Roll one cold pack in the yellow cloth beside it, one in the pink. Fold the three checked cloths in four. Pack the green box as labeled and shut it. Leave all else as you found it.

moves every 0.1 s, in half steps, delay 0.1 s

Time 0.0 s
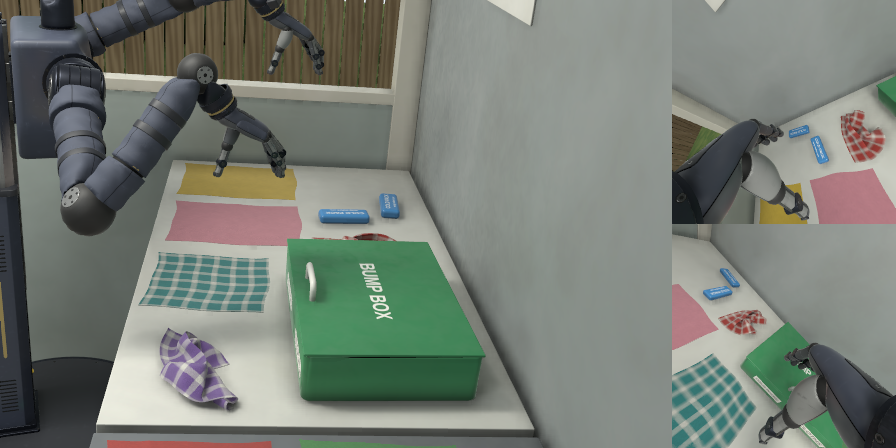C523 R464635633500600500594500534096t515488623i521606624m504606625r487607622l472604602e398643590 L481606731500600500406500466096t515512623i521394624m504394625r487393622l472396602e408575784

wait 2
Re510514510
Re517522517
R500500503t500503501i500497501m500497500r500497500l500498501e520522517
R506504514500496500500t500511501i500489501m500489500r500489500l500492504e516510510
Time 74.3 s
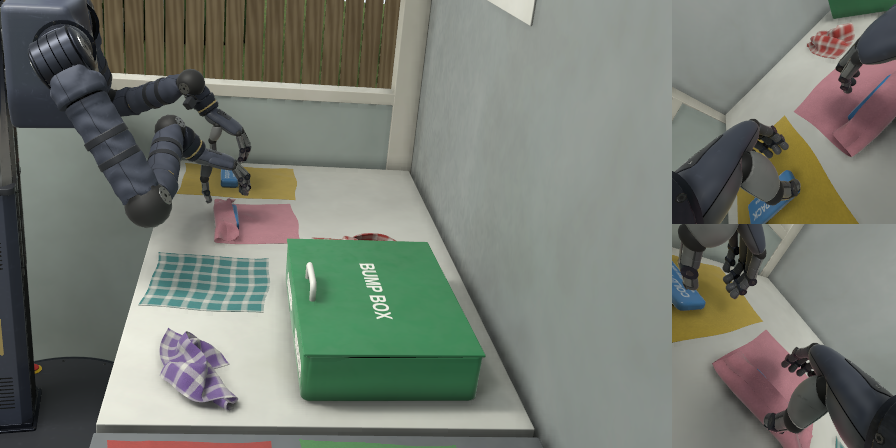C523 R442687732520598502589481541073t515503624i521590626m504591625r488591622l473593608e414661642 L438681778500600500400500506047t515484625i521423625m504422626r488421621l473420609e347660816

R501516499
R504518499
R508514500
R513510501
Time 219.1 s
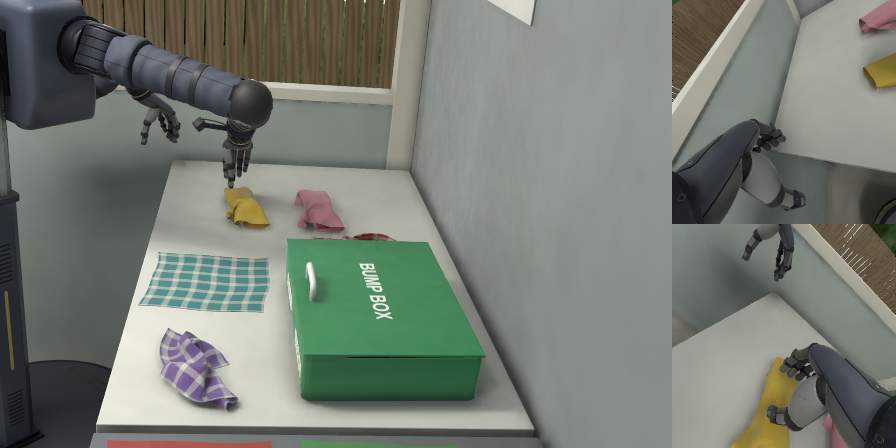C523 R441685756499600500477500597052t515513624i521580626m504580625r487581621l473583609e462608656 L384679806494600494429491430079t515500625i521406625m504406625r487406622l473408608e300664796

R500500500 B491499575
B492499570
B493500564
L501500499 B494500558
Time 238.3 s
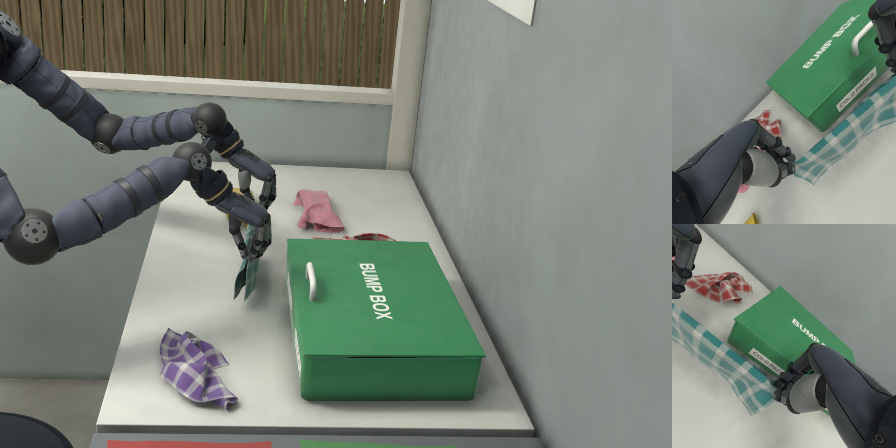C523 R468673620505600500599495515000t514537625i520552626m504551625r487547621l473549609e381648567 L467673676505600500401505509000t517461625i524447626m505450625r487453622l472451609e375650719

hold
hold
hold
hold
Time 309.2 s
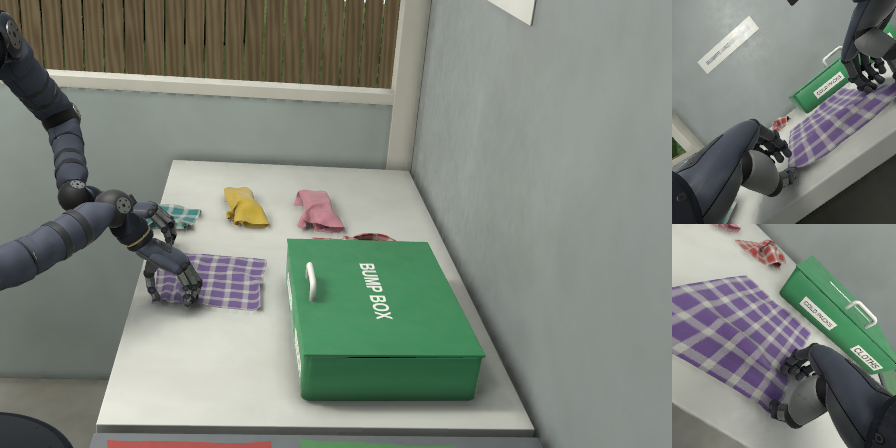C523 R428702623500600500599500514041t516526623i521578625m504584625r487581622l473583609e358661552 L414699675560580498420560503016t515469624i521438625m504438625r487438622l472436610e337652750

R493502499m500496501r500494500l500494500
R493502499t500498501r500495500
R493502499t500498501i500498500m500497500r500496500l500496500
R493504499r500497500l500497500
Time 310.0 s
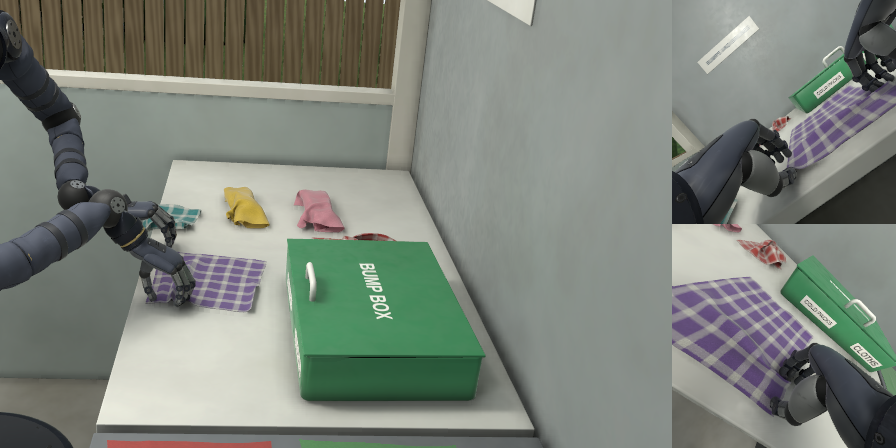C523 R425702622500600500599500514039t515524624i521575625m504579625r487572622l473574609e357662551 L414699675560580498420560503016t515469624i521438625m504438625r487438622l472436610e337652750

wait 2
Rt500497501i500501501m500501501r500502500l500502500
R497504500t500488501i500509501m500508501r500511501l499511500
Rt500478501i500517501m500514501r500518501l499520498
Rt500477500i500519500m500516500r500518500l500520497
Rt500481499i501516499m500513500r500515499
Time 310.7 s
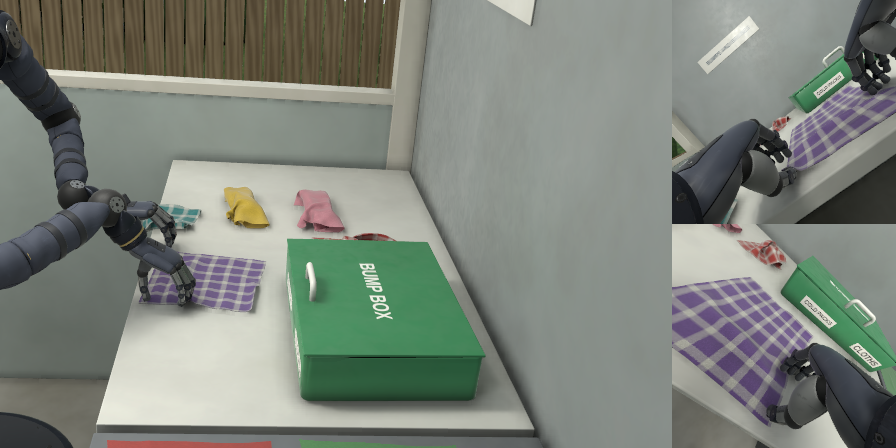C523 R425701622500600500599500514063t515509625i521587627m504587626r487585623l472589609e356662551 L414699675560580498420560503016t515469624i521438625m504438625r487438622l472436610e337652750

R501504499t500488498i501511498m500510499
Rt500497499m500507499
Rt500501500i500501499
R500502500i500497500
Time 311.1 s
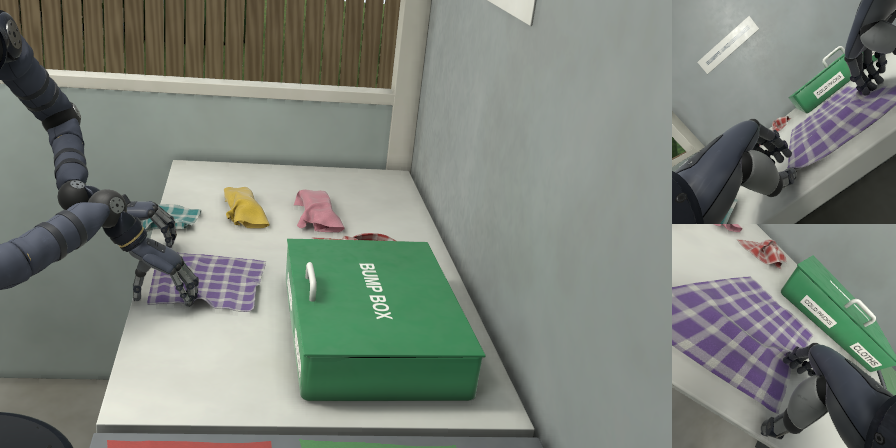C523 R425702622500600500599500514089t515495624i522600625m504599624r487596622l473595607e356662551 L414699675560580498420560503016t515469624i521438625m504438625r487438622l472436610e337652750

Ri500496501m499500501
Rt500501500
Rm499498501
R497502500m500498501
Ri499499500m500497501
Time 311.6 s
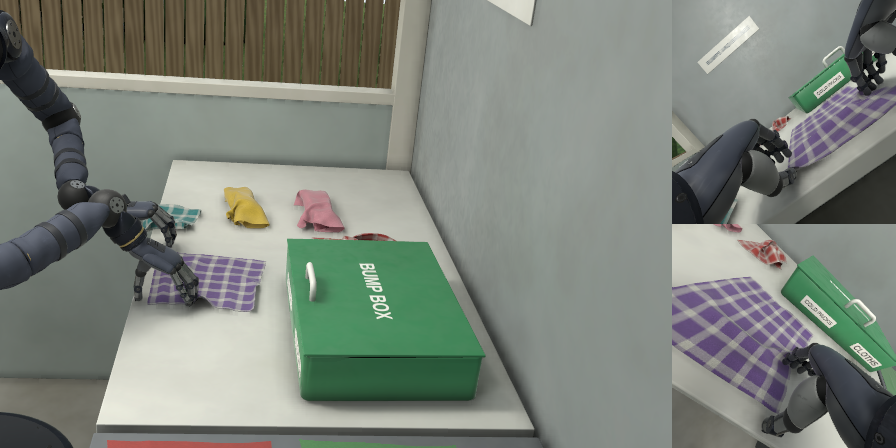C523 R425702622500600500599500514086t515498624i521597626m503600625r487596622l473595607e356662551 L414699675560580498420560503016t515469624i521438625m504438625r487438622l472436610e337652750

Rm500496501
R499502499
Rm501496500
Rm501496500
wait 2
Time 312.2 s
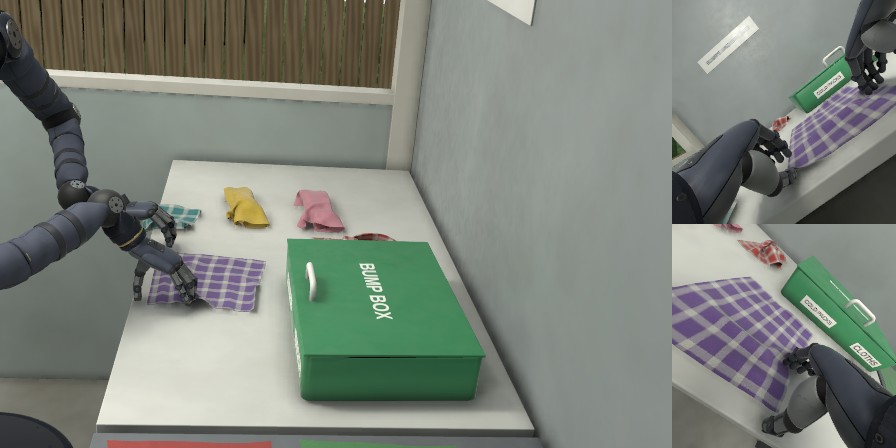C523 R425702622500600500599500514083t515498624i520596626m504596625r487596622l473595607e356662551 L414699675560580498420560503016t515469624i521438625m504438625r487438622l472436610e337652750

R499500501t500510500i501493500m500491500r500492500l500492502 L494500500
R500496500t500513500i501489500m500488500r500488500l500488502 L489498500
R500490500t500513500i500489500m500488500r500489500 L486498500501500501500e500494506
R501482499t500505500i500491500m500495500r500495500l499498500 L486494500500500503500
R503478500t500504500i500496500m500495500r500495500l499499500 L492490500500500506500
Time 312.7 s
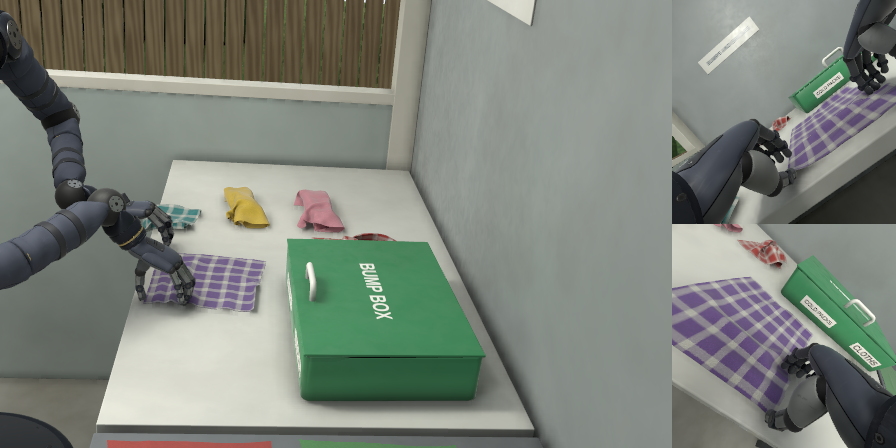C523 R424700622499600500599501514059t515510624i521585626m504584625r487585622l473583609e357662551 L412698675560580498420560503016t515469624i521438625m504438625r487438622l472436610e337651750

R503476500t500501500i500501500m500499500r500494500l500497500 L499486499501500510500
R508470500t500509500i500498500m500497500r500494500l500495500 L513472499501502516500
R514466500t500503500m500499500r500499500l500500499 L525458500501504521500
R518470499t500510499i500493499m500497499l500502500 L534458500501504524500
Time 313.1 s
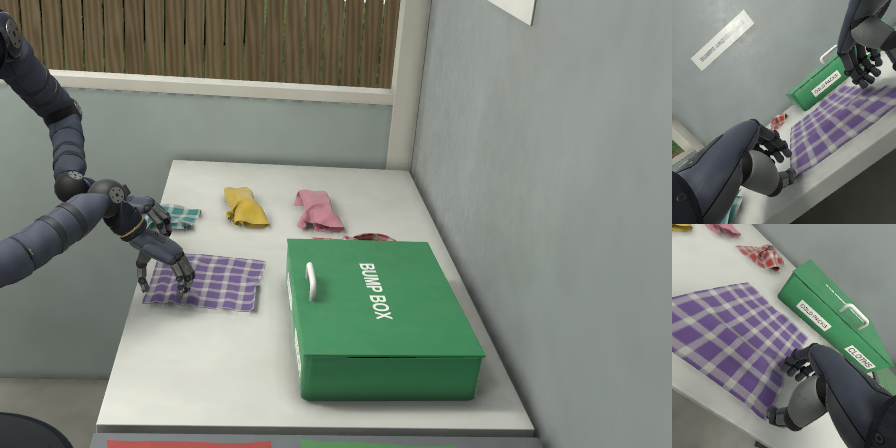C523 R425695622499600500599501514054t515513624i521583626m504582625r487579622l473581609e358661551 L412695675554584498416554504015t515469624i521438625m504438625r487438622l472436610e338649751

R521478499t500497500i500499500m500499500e520488500 L540466500501504524500
R524488499i500501500l500501500e518488501 L541480499501504524500
R525496500e516492504 L544490499503504525500
R528500500 L547498499501502527500
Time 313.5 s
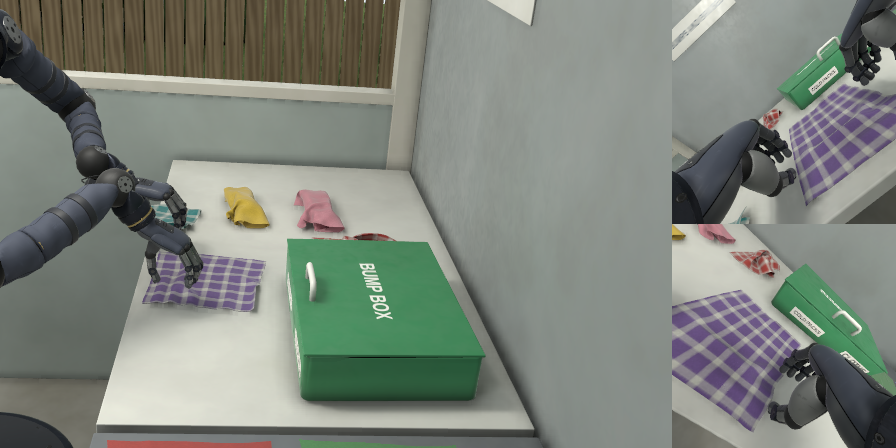C523 R430691622499600500599501514049t515516624i521579626m504580625r487580622l473583609e362658552 L419688675538592498408538507015t515468624i521438625m504438625r487438622l472436610e347644753

R531500500 L552502501501502527500
R533500499 L555504501501502527500
R535500499 L558506501503502528500e558478479
R537500500 L558508501503502525500e555480476
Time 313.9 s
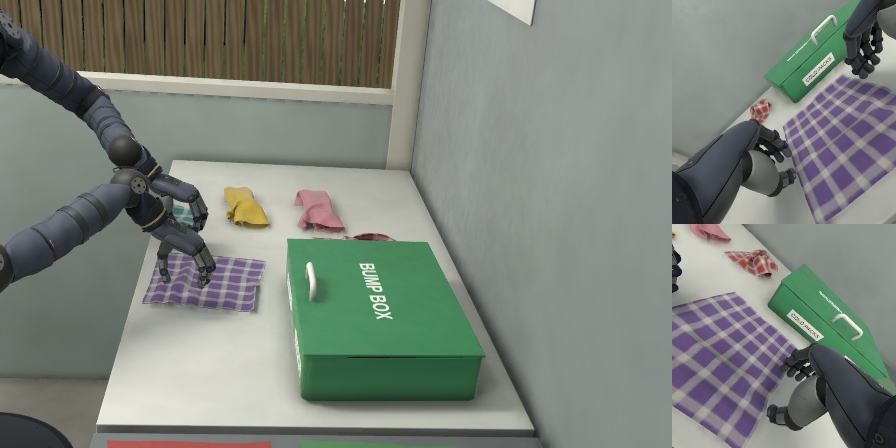C523 R436691622499600500599501514052t515514624i521580626m504580625r487580622l473583609e366657554 L429689675519598499402519509015t515468624i521438625m504438625r487438622l472436610e357641750

R535500501 L557510500503502523500e548484475
R528500500 L544510501501502518500
R520498500 L531506500500500511500
R508498500 L514504500500500506500
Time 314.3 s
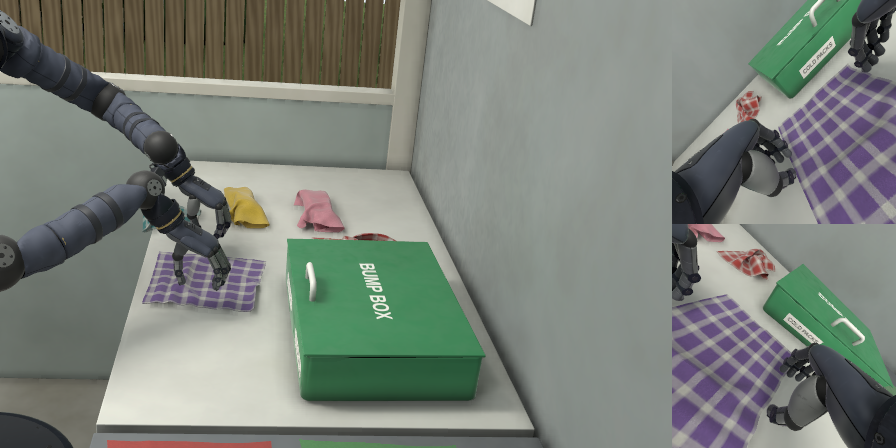C523 R443691622499600500599501514052t515514624i521580626m504580625r487580622l473583609e369655556 L440691675502600500401502511015t515468624i521438625m504438625r487438622l472436610e368637744

L506500500
R500500500
hold
Lt500505500i500495500m500495500r500495500l500495500
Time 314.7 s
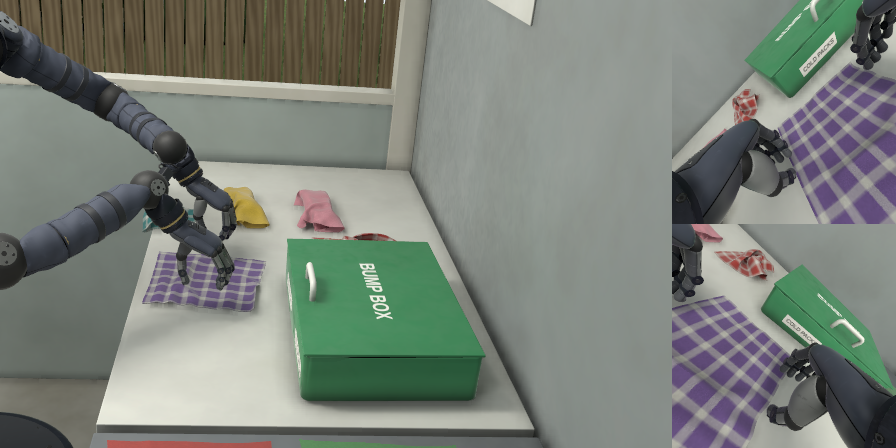C523 R445691622499600500599501514052t515514624i521580626m504580625r487580622l473583609e370655557 L442691675499600500401499511015t515468624i521438625m504438625r487438622l472436610e370637743

R500502500 L499502501t500513500i500487500m500487500r500486500l500486500
R497504500500502500500 L499504501t500518500i500483500m500483500r501486500l499484500
R496508501 L500506500500502500500t500514500r500488500l500487499
R496512501 L499510499m500493500r500493500
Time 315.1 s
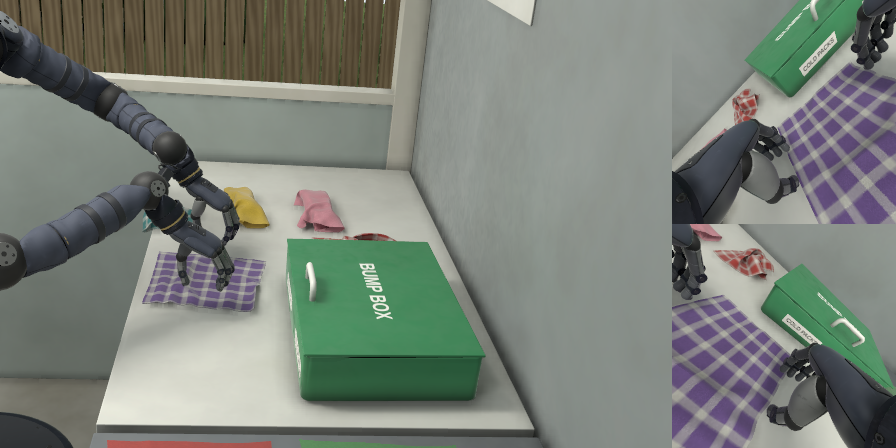C523 R445691622499600500599501513052t515514624i521580626m504580625r487580622l473583609e370655557 L442692675500600500401499511043t515482624i521424625m504424625r488425622l472421610e369637743

R496514501500502500500 L500512500500502500500
R496514501 L500512500500502500500
R496514501 L500510500500504500500
R497514500500502500500 L500512500
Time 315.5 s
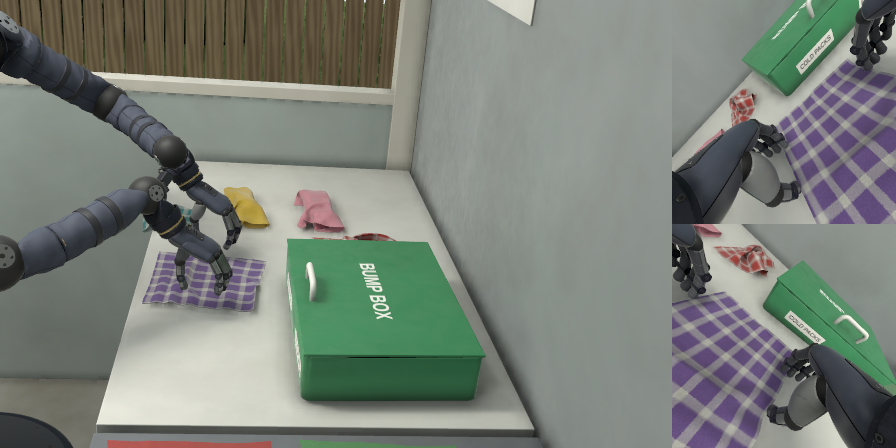C523 R444694622499600500599501512052t515514624i521580626m504580625r487580622l473583609e368656557 L442695675499600500401499513052t515487624i521420625m504420625r487420622l472418609e369638743

R497514500 L500512500500502500500
R496514501500502500500 L500514500500502500500
R497514500 L500514500500502500500
R500514500500502500500 L500514500500502500500
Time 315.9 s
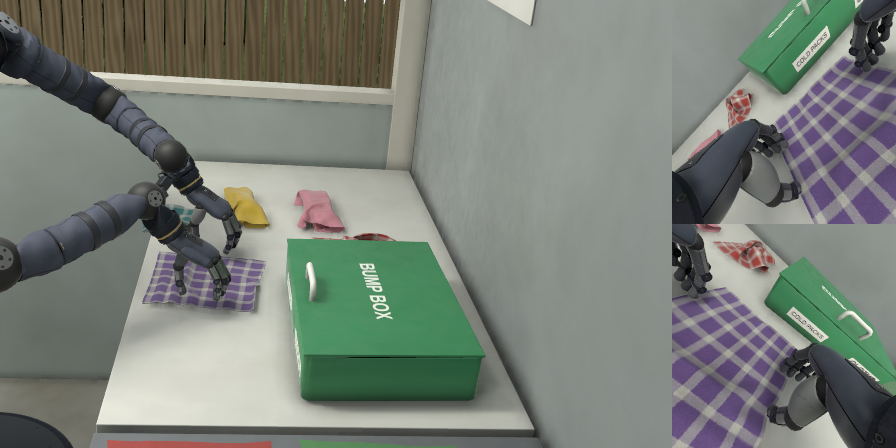C523 R443697623499600500599501511052t515514624i521580626m504580625r487580622l473583609e367657558 L442697675499600500401499515052t515487624i521420625m504420625r487420622l472417609e369639743

R500516500 L500514500
R500516500 L500514500
R500512500 L500512500
R500510500 L500510500
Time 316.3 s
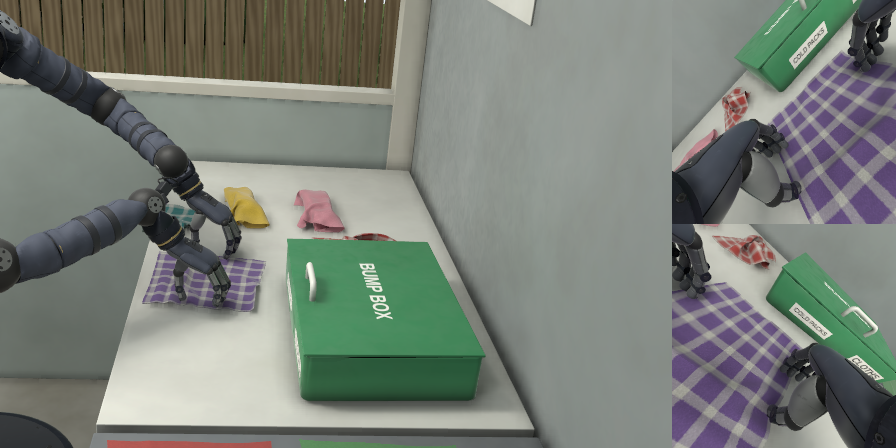C523 R443700623499600500599501510052t515514624i521580626m504580625r487580622l473583609e366658559 L442700675499600500401499515052t515487624i521420625m504420625r487420622l472417609e368640742

R499508501 L500508500
R500506500 L500506500
Rm500501500
hold
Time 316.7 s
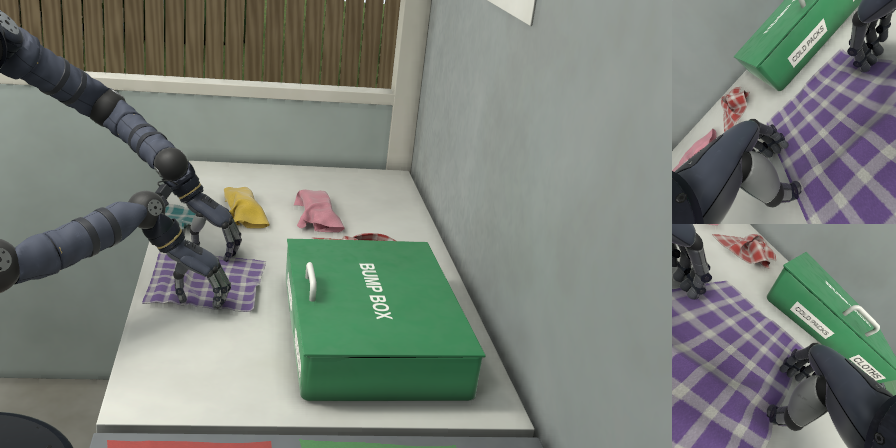C523 R443701623500600500599500510051t515514624i521580626m504580625r487580622l473583609e366659559 L443702675500600500401500515052t515487624i521420625m504420625r487420622l472417609e368640742

hold
R500504500t500505500i500495500m500496500r500495500l500495500 L500504500t500494500i500505500m500504500r500505500l500507500
R501504499 L503504500
R503504500i500495500m500496500r500495500l500495500 Lm500504500r500505500l500507500
R504504499t500504500i500495500m500496500r500495500l500495500 L503504500t500496500i500504500m500504500r500506500l500506500
Rt500504500i500495500m500496500r500495500l500495500 L503504500t500496500i500504500m500504500r500506500l500506500
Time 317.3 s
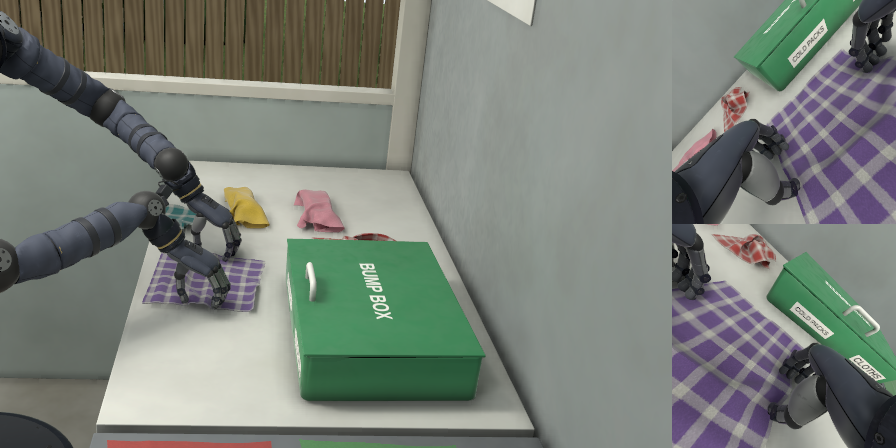C523 R444701623500600500599500510044t515517624i521576626m504576625r487576622l473578609e366659559 L443702675500600500401500515044t515483624i521424625m504424625r487424622l472424609e368640741

R503504500t500504500i500495500m500496500r500494500l500495500 L504504501t500496500m500504500r500506500l500506500
R503504500t500504500i500494500m500496501r500494500l500495500 L504504501t500496500i500504500m500504500r500506500l500505500
R503504500t500504500i500494500m500496501r500494500l500495500 L504504501t500496500i500504500m500504500r500506500l500505500
R504504499t500504500i500494500m500496500r500494500l500495500 L504504501t500496500m500504500r500506500l500505500
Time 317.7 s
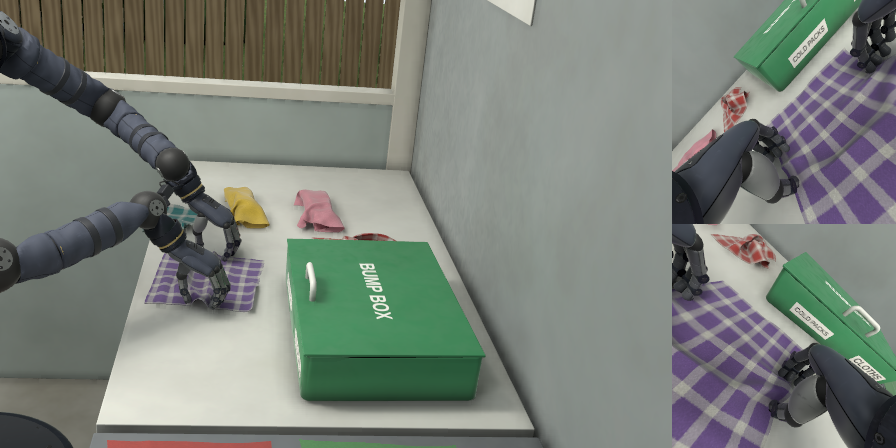C523 R444701623500600500599500510036t515521624i521571626m504572625r487569622l473572609e367658559 L444702675500600500401499515036t515479624i521428625m504428625r487431622l472431609e369640741

R506506500t500505500i500494500m500495500r500494500l500495500 L504504501t500495500i500504500m500504500r500506500l500505500
Rt500505500i500494500m500495500r500494500l500495500 Lt500495500i500504500m500504500r500506500l500504500
R503504500t500505500i500494500m500495500r500494500l500495500 L506504500t500495500m500504501r500506500l500504500
R503506500t500505500i500494500m500495500r500494500l500495500 Lt500495500i500504501m500504501r500506500l500504500
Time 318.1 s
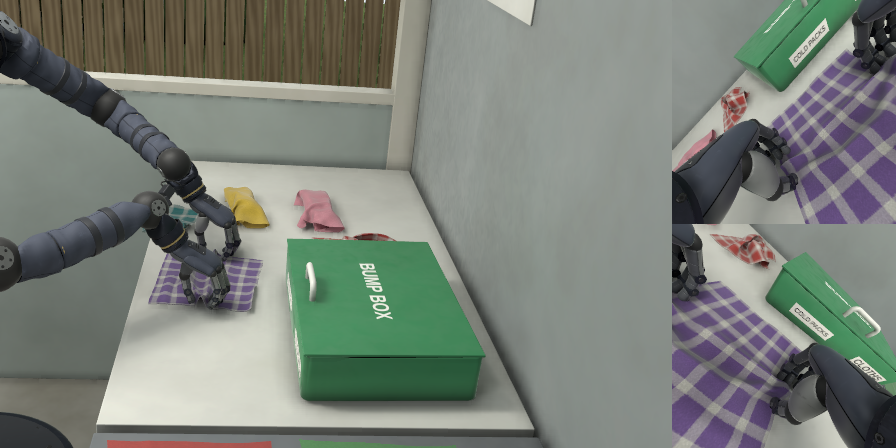C523 R445701623500600500599500510025t515525625i521564626m504566625r487562622l473566609e367658560 L444702675499600500401499515027t515475624i521433625m504433625r487439622l472437609e369640741

R504506499t500505500i500494500m500495500r500494500l500495500 L506504500t500495500i500503500m500504500r500506500l500504500
R504506499t500506500i500494500m500495500r500494500l500495500 Lt500494500i500504500m500505500r500506499l500504500
R504506499500500500500t500506500i500493500m500495500r500494500l500495500 L503504500t500495500i500506500m500505500r500506499l500504500
R503506500t500506500i500493500m500495500r500494500l500495500 L504504501t500494500i500504500m500505500r500506500l500504500
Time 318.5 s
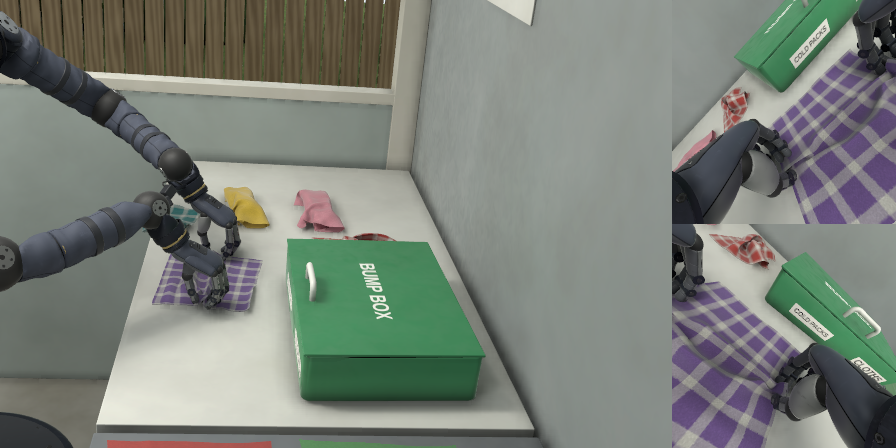C523 R446701623500600500599500510013t515530625i521557626m504560625r487554622l473560609e367658560 L445701675499600500401499515017t515470625i521437625m504438625r487446622l472442609e369640740

R503506500t500507500i500492499m500495500r500494499l500495500 L506504500t500494500i500505500m500505500r500505500l500504500
R504506499t500507500i500493498m500495500l500495500 Lt500494500i500505500m500505500l500504500
R504506499t500507499m500495500l500495500 L504504501t500494500m500505500l500505500
R504506499t500503499m500494500l500495500 L504504501t500493500i500505500m500505500l500504500
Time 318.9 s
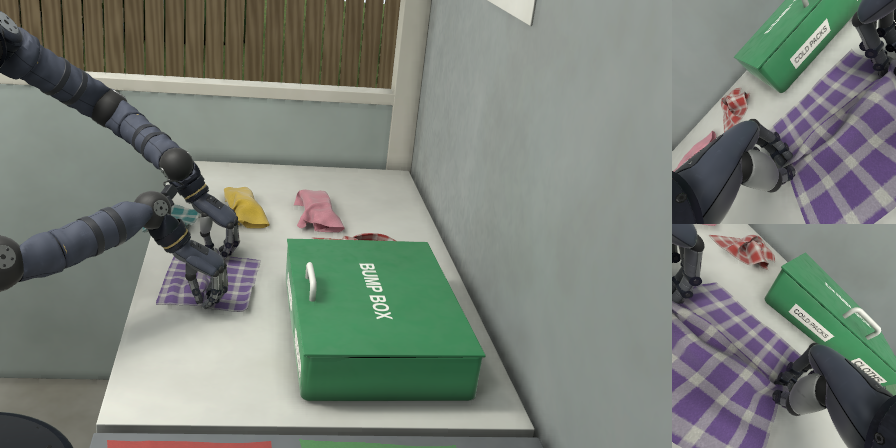C523 R446701623500600500599500510002t515535625i521550626m504554626r487547621l473554609e368658560 L446701675499600500401499515006t515464625i522443626m504444625r487453622l472447609e370640740

R504506499t500502499m500494499 L506506500t500492500i499506500m500506500
R506506497t500507498i499497499m500499499 L504506501t500495499i499506499m500506499
Rt501512497i499495498m500499498 L504506501t500496498i500508498m500507499
R504506499t501515496i499494498m500499498 L503508503t501489497i500506498m500504498
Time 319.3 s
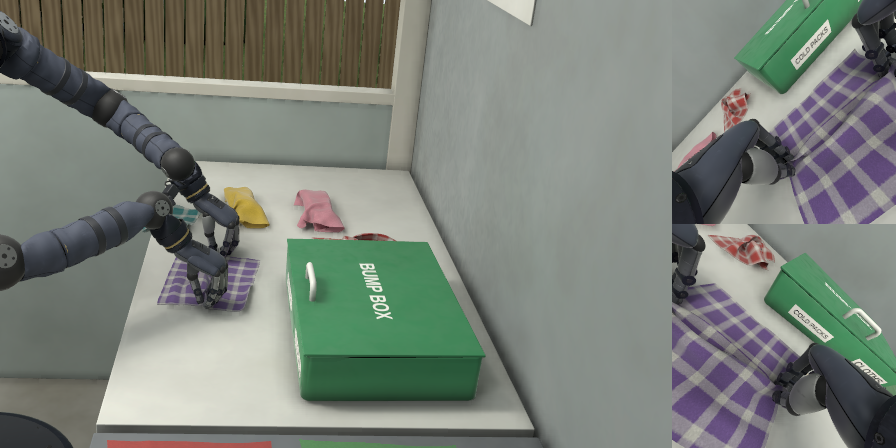C523 R447701623500600500599500510001t515534625i522550626m504550626r487547621l473549609e368658560 L446701675500600500401500515001t515463627i521446627m504448627r487453621l472451609e370640740

R504506499 L504508501t501484496i499507498m500503498
R506506497 Lt501482495
R506506497 L503506503m500503498
R506506497 L504506504t501484495i499508497
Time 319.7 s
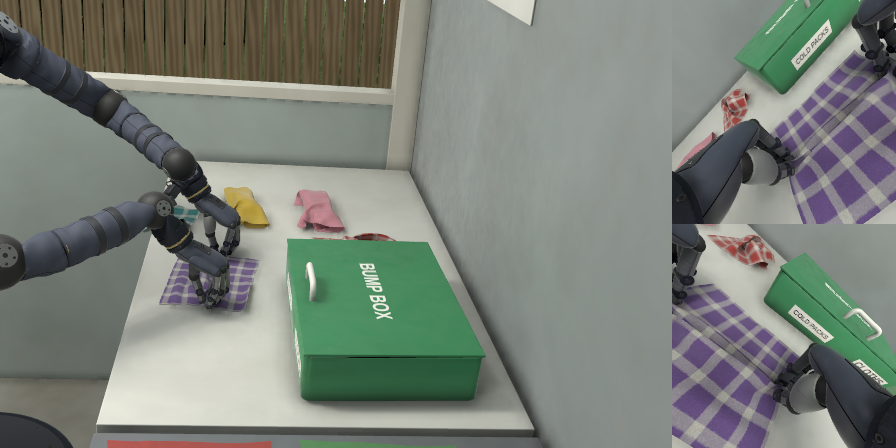C523 R448701623500600500599500510000t515536625i521551626m504553626r487547621l473549609e368657561 L447701675500600500401500515000t515462626i521446627m504449626r487453621l472451609e370640739

R506506497 L506508503
R506506497 L506506503
R506506497 L506506503
hold
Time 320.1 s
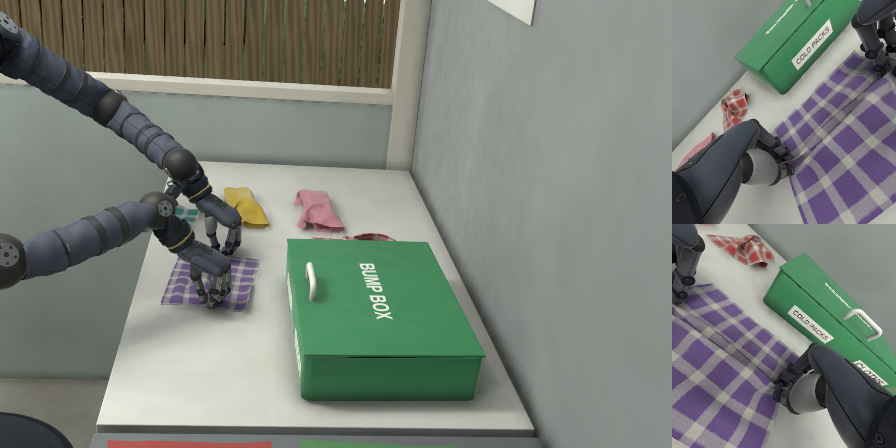C523 R448701623500600500599500510000t515536625i521551626m504553626r487547621l473549609e369657561 L448701675499600500401500515000t515462626i521446627m503449626r487453621l472451609e371640739

hold
hold
R503502497t502518494i499491497m500495498 L500502503t502479493i499512495m501505497
R503496497t503525491i498487495m500493497 L501496504t503472489i499516494m501507496
R503486497500498500500t503525490 L503488503
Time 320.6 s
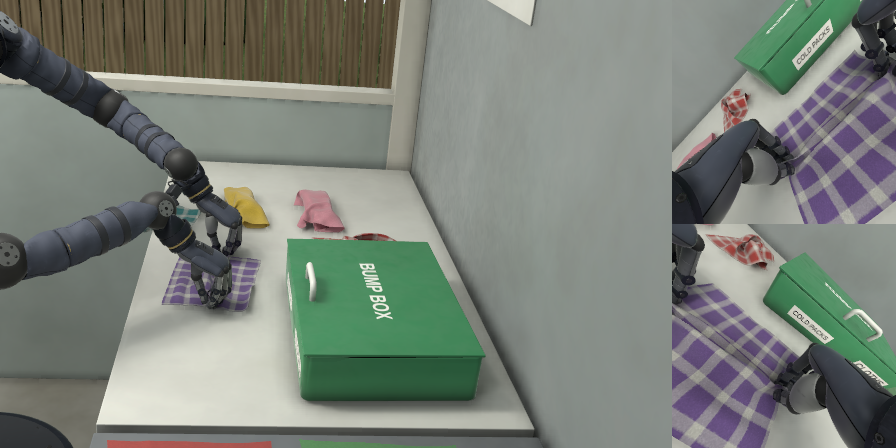C523 R449701623499600500599501510000t515537625i521551626m504552626r487547621l473549609e369657561 L448701675499600500401499515000t515461626i521445627m504449626r487453621l472451609e371640739

R503478497t503525490e508488489 L503478503501498499500
R503470497500498500500i500486494 L503470503500496497500t502473489
R506468497499496499500t504525490 L504468501e507484507
R506466497 L506468503500498500500
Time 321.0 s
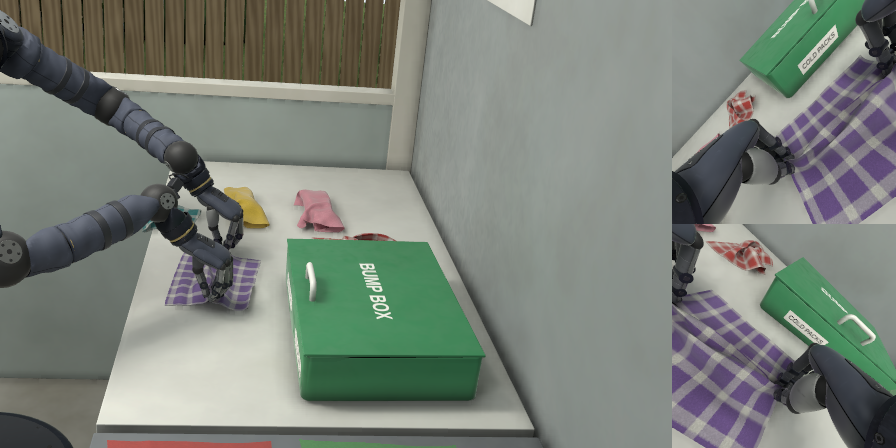C523 R449696622500600500599500513000t515538625i524551626m503552626r487547621l473549609e371655559 L449695676500600500401500514000t515460626i522446627m504449626r487453621l472451609e372638740

R507464499500498500500 L507466501500498500500
R510462499 L511462500
R514460497i495488495 L514460500
R520458500 L518458501
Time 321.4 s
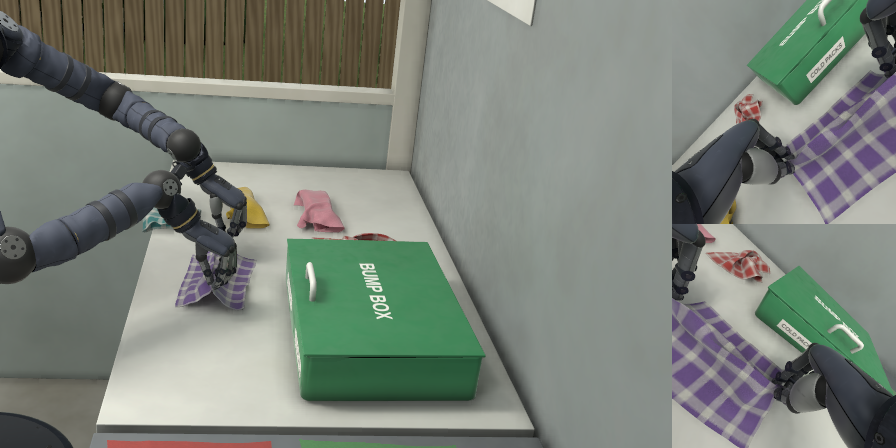C523 R451689622500600500599500513000t514538625i525550626m503552626r487547621l473549609e373653559 L451689676501600500401501513000t515460626i522446627m504449626r487453621l472451609e373636741

R523458500 L524458501
R525460500t504524490i496486494m501493496 L527460501
R528464497 L527464501
R531468497500500497500 L530468501500500497500
